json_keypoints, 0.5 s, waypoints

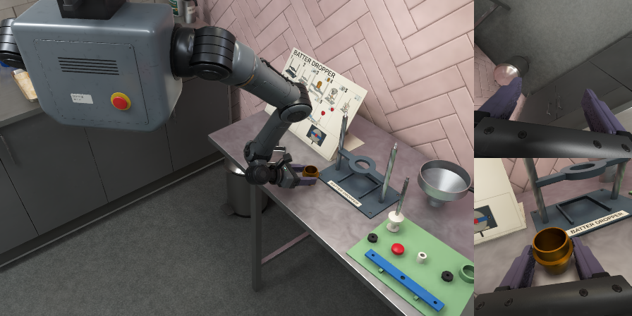R 311 -499 42, 47 -82 -34, -87 -50 0, 59. L 636 205 232, 0 0 -100, 0 100 0, 94. Base. Camera -885 -476 1159, 74 15 -66, 17 -99 -3
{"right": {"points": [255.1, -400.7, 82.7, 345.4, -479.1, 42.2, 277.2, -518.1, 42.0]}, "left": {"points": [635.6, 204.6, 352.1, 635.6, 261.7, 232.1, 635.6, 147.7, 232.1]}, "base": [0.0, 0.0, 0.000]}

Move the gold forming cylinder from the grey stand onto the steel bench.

{"right": {"points": [255.6, -401.3, 76.9, 341.5, -482.4, 36.6, 282.0, -516.4, 36.5]}, "left": {"points": [635.7, 204.7, 352.0, 635.8, 261.7, 232.0, 635.8, 147.7, 232.0]}, "base": [-0.3, -0.3, 0.000]}
